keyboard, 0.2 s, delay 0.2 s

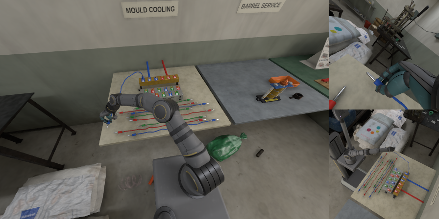R -371 617 389, -4 100 -8, -100 -4 0, 8, tips 13 27 105, 20 48 106, 6 48 105. Base. Head -9 52. Camera 673, 0 78 62, 100 0 0

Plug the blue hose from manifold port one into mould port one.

> d25 r10 w1 i7 q5 l1 x8
